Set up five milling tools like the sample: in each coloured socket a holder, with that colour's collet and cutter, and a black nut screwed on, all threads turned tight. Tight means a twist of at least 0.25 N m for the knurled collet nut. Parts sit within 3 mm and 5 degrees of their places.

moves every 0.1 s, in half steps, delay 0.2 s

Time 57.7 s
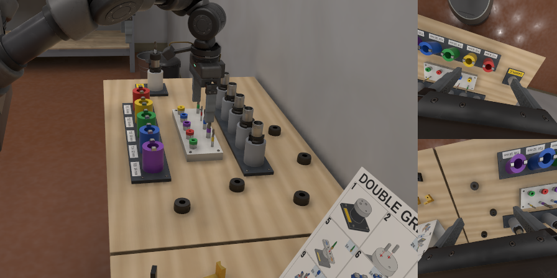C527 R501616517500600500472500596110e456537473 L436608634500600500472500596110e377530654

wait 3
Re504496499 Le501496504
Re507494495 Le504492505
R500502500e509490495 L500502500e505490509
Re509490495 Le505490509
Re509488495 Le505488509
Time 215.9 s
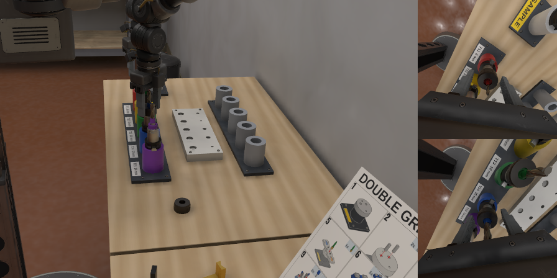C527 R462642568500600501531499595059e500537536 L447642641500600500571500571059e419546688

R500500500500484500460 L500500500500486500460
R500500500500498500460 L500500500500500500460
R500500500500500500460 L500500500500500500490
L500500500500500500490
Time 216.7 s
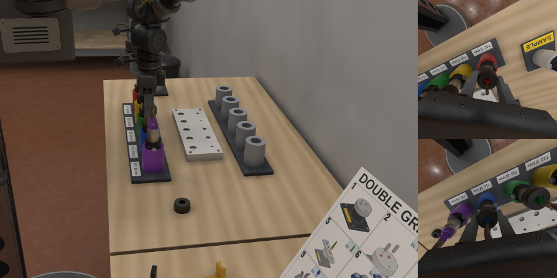C527 R462642568500600501510499600040e501538535 L447642641500600500553500585041e419546688

R500500500500626500500 L499500498500626500500
R500500500501628502500 L499500498500628500500e506494498
R499500498500628500500 L497500499500628500500
R499500498500628500500 L497500499500628500500
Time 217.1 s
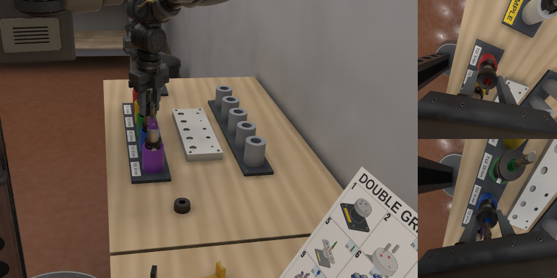C527 R463642568500600500588500547040e502543533 L447642641500600500600500503041e420545688

R499500498500626500500e500518496 L497500499500628500500
R499500498500628500500 L497500499500628500500
R497500499500626500500e499494503 L497500499500626500500e504492499
R497500499500628500500 L497500499500628500500
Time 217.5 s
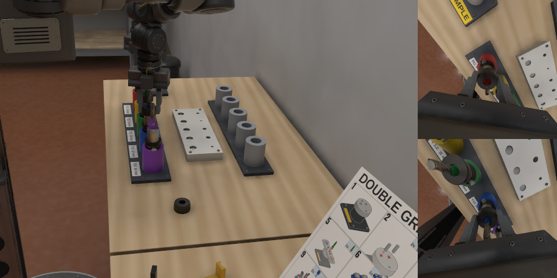C527 R463642568501600500596499471040e502547531 L447642641500600500572500431041e420544688

R497500499500626500500e501506497 L497500499500628500500
R497500499500630500500e500500500 L496500500500628500500
R497500499500628500500e499494503 L496500500501626502500
R497500499500626500500 L496500501501626502500
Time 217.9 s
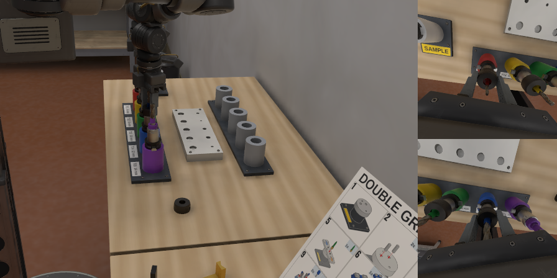C527 R463642568500600499537499407040e502547532 L447642641500600500491500400041e421543687

R497500499500628500500e502510495 L496500501501630502500e504492499
R498500501500628500500e499494503 L496500501500628500500
R498500501500628500500 L498500501500628500500
R498500501500628500500e501504497 L498500501500628500500
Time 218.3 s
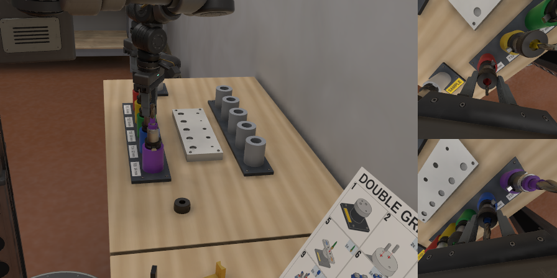C527 R463642568500600500451500413040e502547531 L447642641500600500417500444041e422542687

R498500501500628500500e499494503 L498500501501628502500
R498500501500626500500 L498500501501626502500
R498500501500602500500e501504497 L498500501500602500500
R498500501500556500500 L498500501500554500500
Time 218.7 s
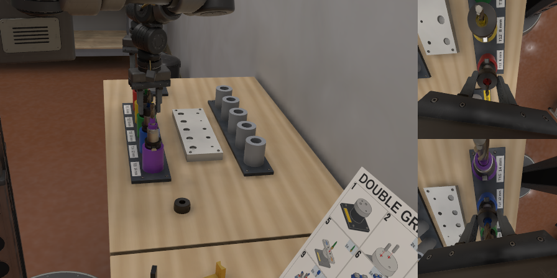C527 R463643568499600500401499484040e503547531 L447642641500600500405500530041e422541687

hold
hold
L498500501500500500500
hold
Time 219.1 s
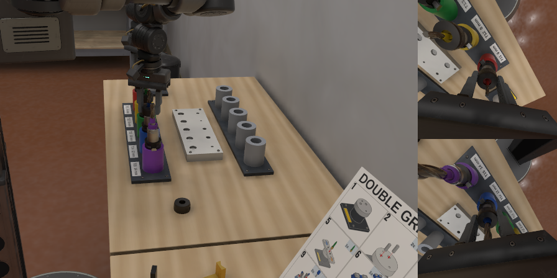C527 R463643568500600500402500520040e503548531 L447642641501600500421501561041e422541687

hold
R498500501500500500510 L498500501500500500510
hold
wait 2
R501500497500490500509 L502500499500492500508
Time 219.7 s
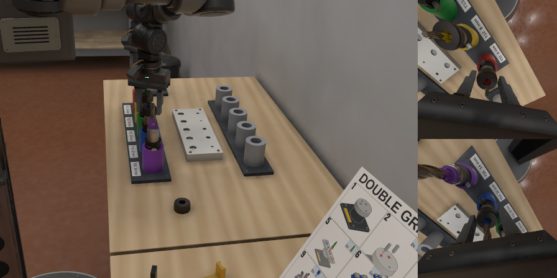C527 R462643568499600500402499520050e503548531 L446643641500600500421500561051e422541687

R501500497500450500500 L502498499500450500500e504494499
R502500499500404500500 L502498499500406500500
R500498500500378500500e492478514 L500498500500380500500
R500498500500372500500 L500500500500372500500
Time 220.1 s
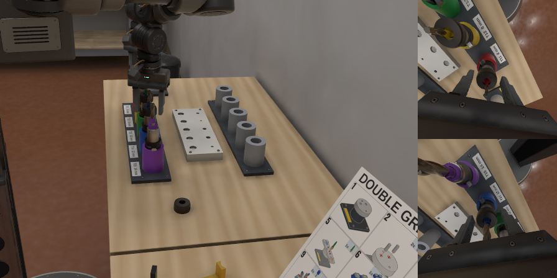C527 R462643568500600500400500497059e503547531 L447642641501600500409501542059e422541687

R500500500500372500500 L498502501500370500500
R499502498500374500500e492476514 L500502500500372500500
R500498500500374500500 L500498500500374500500
R500498500500372500500 L499498498500374500500e501502497
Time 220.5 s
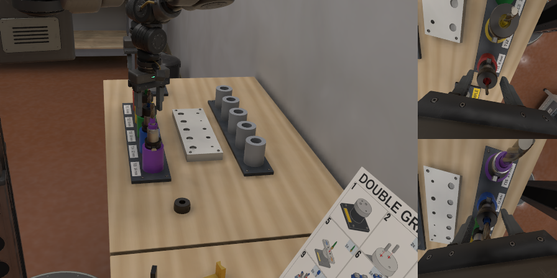C527 R462643568500600499440499420059e501542534 L446643641500600500411500455059e421543687

R500500500500372500500 L499500498500374500500
R500500500500372500500e499496503 L500500500500372500500
R501500497500374500500 L500500500500374500500
R500500500500374500500 L500500500500372500500e499504498
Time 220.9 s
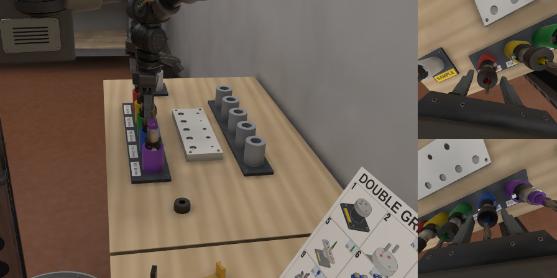C527 R462643568500600499525499403059e500538536 L447643641500600500479500402059e421543687

R500500500500372500500e504502499 L499500498500372500500
R500498500500374500500 L499500498500372500500
R499500498501374502500 L500500500500372500500
R502500499500372500500e503504497 L500500500502374499500e500504500
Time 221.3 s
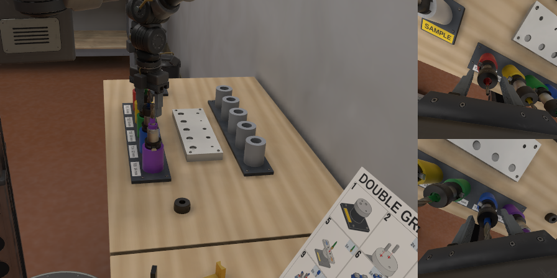C527 R462642568501600500591499459059e500538536 L446642641500600500563500422059e420544688

R500500500500372500500 L500498500502374499500
R500500500500374500500 L500498500500374500500
R500500500500372500500e503500497 L500500500498372501500e496502501
R498500501501372502500 L498502501500372500500
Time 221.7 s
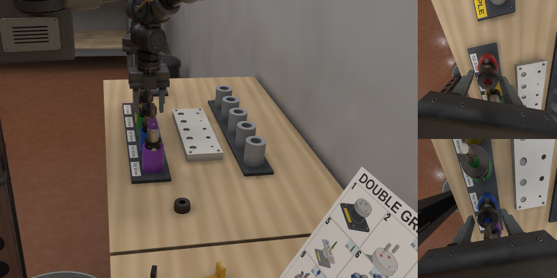C527 R463643568501600500589499545059e500537536 L447642641500600500600500500059e420546688

R497500499501374502500 L499500498500374500500
R502498499500380500460e503504497 L501498497500380500460
R500500500500424500460 L500500500500422500460
R500500500500468500460 L500500500500468500460
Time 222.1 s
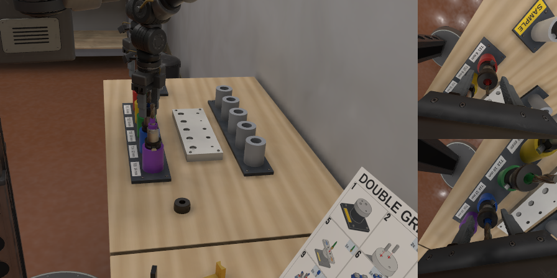C527 R462642568500600501521499598059e500537535 L446642641500600500563500578059e419546688

R500500500500494500460 L500500500500494500460
R500500500500500500490 L499500498500500500490
R500500500500500500490 L499500498500502500490
R500500500500508500490 L500500500500510500490
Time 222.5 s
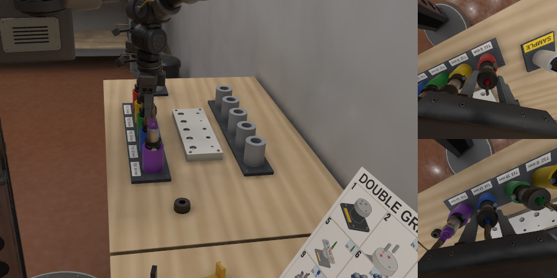C527 R462642568500600500497500600041e501538535 L447642641500600500541500591041e419547688

R500500500500550500500 L500500500500550500500
R500500500500598500500 L500500500500596500500e504492499
R500500500500622500500 L499500498500620500500
R500500500500628500500 L499500498500628500500
